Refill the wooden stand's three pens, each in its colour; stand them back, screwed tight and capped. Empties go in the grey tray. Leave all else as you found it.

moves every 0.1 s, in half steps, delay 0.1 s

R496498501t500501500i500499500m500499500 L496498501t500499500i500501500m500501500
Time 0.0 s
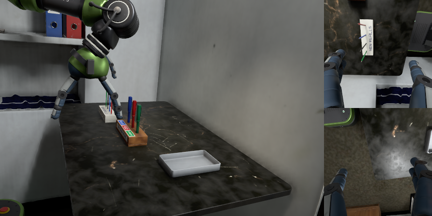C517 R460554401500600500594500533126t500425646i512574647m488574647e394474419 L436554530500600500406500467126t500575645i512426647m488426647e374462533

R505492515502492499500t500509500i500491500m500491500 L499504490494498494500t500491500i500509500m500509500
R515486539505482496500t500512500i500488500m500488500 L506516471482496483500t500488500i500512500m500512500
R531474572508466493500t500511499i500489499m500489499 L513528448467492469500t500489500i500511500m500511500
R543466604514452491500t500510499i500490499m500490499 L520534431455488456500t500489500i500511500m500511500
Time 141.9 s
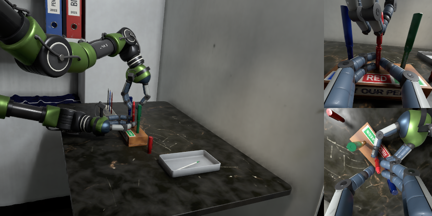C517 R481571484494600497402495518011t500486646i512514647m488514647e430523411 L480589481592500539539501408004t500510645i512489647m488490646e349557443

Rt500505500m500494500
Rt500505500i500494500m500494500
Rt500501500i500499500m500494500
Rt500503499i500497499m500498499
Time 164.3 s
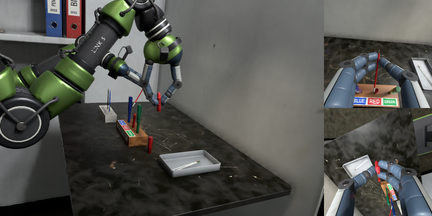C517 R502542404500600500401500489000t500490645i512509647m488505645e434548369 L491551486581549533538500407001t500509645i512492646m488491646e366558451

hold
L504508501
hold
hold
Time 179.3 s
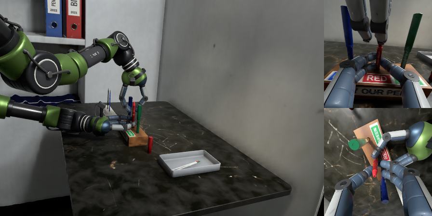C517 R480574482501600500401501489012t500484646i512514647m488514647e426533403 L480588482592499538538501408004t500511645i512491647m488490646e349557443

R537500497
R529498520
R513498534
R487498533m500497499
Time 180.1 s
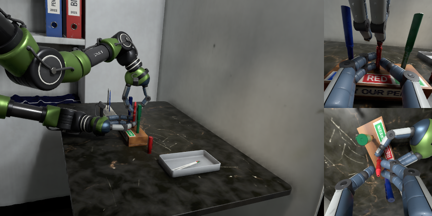C517 R482574484500600500401500489011t500486646i512514647m488513647e427530405 L480588482592500539539501408004t500511645i512490647m488490646e349557443

R509500462
R529502474
R537500497
R529498520
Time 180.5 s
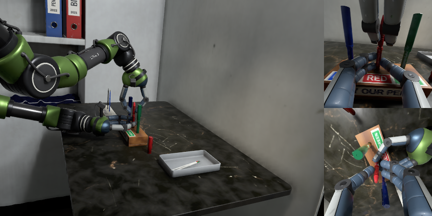C517 R481574480500600500401500489011t500485646i512513647m488514647e426534401 L480588482592499538538501408004t500511645i512491647m488490646e349557443

R513498536
R487498533m500497499
R469498522m500496499
R462498499m500499499 Lt500487494i500516492
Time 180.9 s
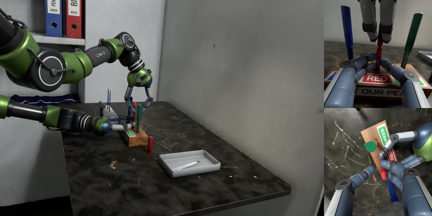C517 R485574483500600500401500489011t500486646i512514647m488515647e428530405 L480589482592500539539501408004t500511645i512490647m488490646e349557443

R467498477
R488500462
R511500461
R530502476t500501500 Lt500485494i500513494m500512495
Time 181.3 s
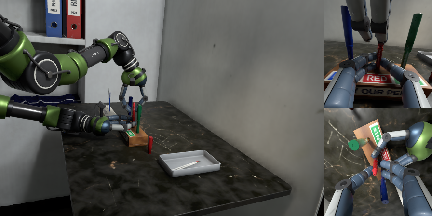C517 R480574482501600500401501489011t500485646i512514647m488513646e426533403 L480588482592500539539501408004t500512645i512492646m488490646e349557443

R537500497
R529498520
R513498534
R487498533m500497500
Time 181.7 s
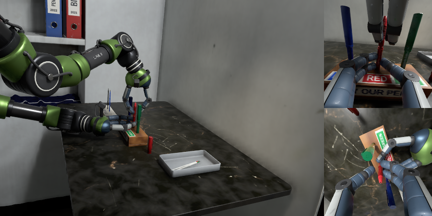C517 R484574480500600500401500489012t500486646i512513647m488516647e428533403 L480589482592500539539501408004t500512645i512491646m488490646e349557443

R469500522m500497500
R462498499
R468498479 Li500516493
R488500462
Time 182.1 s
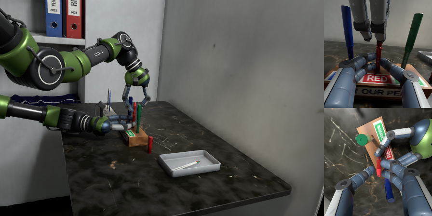C517 R482574484500600500401500489010t500486646i512514647m488513647e427530405 L480589482592500539539501408004t500511645i512490647m488490646e349557443

R509500462
R529500474t500501499
R537500497
R529498520
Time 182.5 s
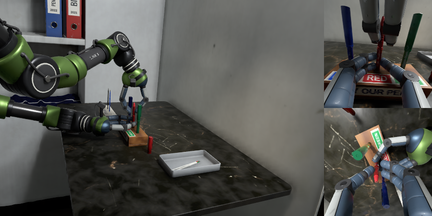C517 R481574479500600500401500489011t500485646i512513647m488513647e426534401 L480589482592499538538501408004t500511645i512491646m488490646e349557443

R513498536
R488498535
R469500522m500497499
R462498499m500499499
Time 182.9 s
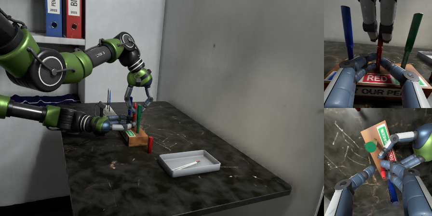C517 R485574483500600500401500489011t500486645i512514647m488514647e428530405 L480589482592500539539501408004t500511645i512490647m488491646e349557443

R467498477
R488500462
R511500461
R529502474
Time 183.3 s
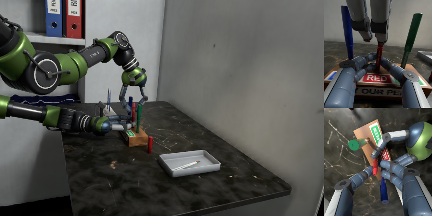C517 R480574481501600500401501489012t500484646i512513647m488513646e426534402 L480589482592499538538501408004t500512645i512491646m488490646e349557443

R537500497t500502500
R529498520
R513498536
R488498535m500498500
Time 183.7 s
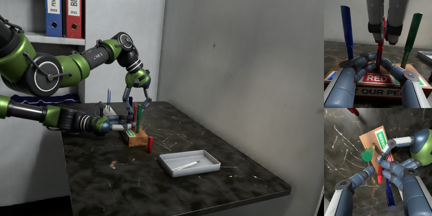C517 R484574480500600500401500489012t500486646i512513647m488516647e428533402 L480589482592500539539501408004t500512645i512491647m488490646e349557443

R469498522m500497500
R462498499m500499500
R467498477
R488500462
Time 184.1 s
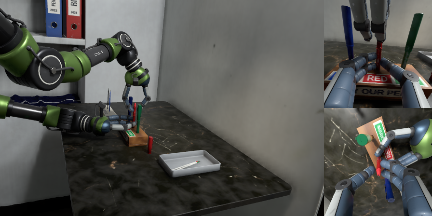C517 R482574484500600500401500489010t500486646i512513647m488513647e427530405 L480589482592500539539501408004t500511645i512490647m488491646e349557443

R509500462
R528502476
R537500497
R529500520
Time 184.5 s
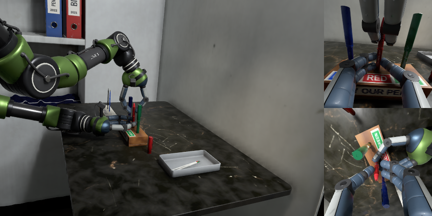C517 R481574480500600500401500489011t500485646i512513647m488513647e426534401 L480589482592499538538501408004t500512645i512491646m488490646e349557443

R513498534
R489498533
R469498522m500497499
R462498499m500499500
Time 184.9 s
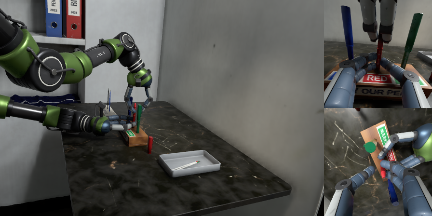C517 R484574483500600500401500489011t500486646i512513647m488514647e428530405 L480589482592500539539501408004t500512645i512490647m488491646e349557443

R466498477
R488500462
R511500461
R530500476
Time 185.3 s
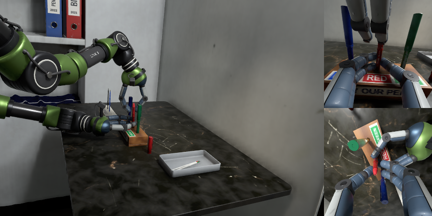C517 R480574482501600501401501489012t500484646i512513647m488513647e425533403 L480589481592500539539501408004t500512645i512491646m488490646e349557443

R536500495t500502499
R520498510
R497498518
R485500513m500498499
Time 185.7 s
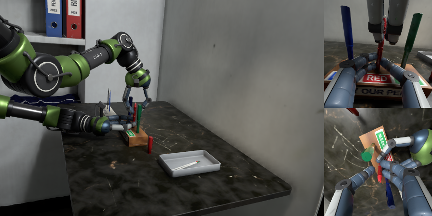C517 R484574480500600500401500489011t500486645i512513647m488515647e427533402 L480589482592500539539501408004t500512645i512491646m488491646e349557443

hold
R494500502
hold
hold
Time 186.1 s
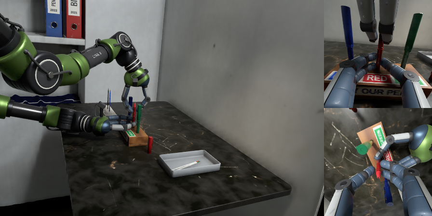C517 R482574482500600500401500489010t500486645i512513647m488514647e427532403 L480589482592500539539501408004t500512645i512491646m488491646e349557443

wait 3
R499500498
hold
hold
R486500496
R477500493
R484500484
R505500477
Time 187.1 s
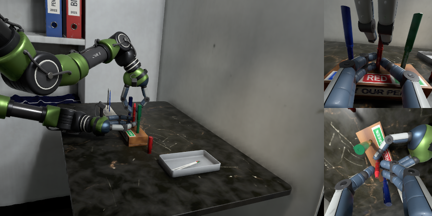C517 R481574482500600500401500489011t500485645i512513647m488514647e426533403 L480589482592500539539501408004t500512645i512491646m488491646e349557443

R526500483 Li500513494
R537500499
R529500520
R513498536
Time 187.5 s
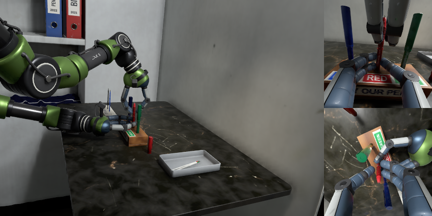C517 R483575479500600500401500489011t500485645i512513647m488514647e427534402 L480589482592500539539501408004t500512645i512491646m488491646e349557443

R487498533500500500500
R469498522m500497499
R462498499
R468498479 Lt500486493i500516493m500511496
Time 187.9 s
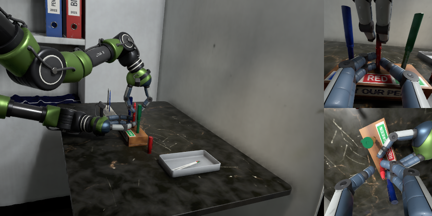C517 R483574484500600500401500489011t500485645i512513647m488514647e428530405 L480589482592500539539501408004t500511645i512489647m488491646e349557443

R488500462
R511500461
R529502474
R537500497
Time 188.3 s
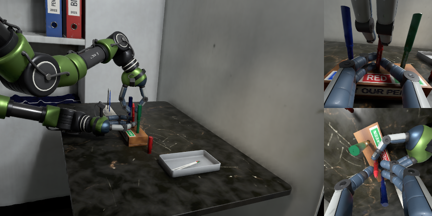C517 R480574481500600500401500489012t500484646i512513647m488513646e426534402 L480589482592500538538501408004t500512645i512491646m488490647e349557443

R529498520
R513498536
R488498535
R469498522m500496499
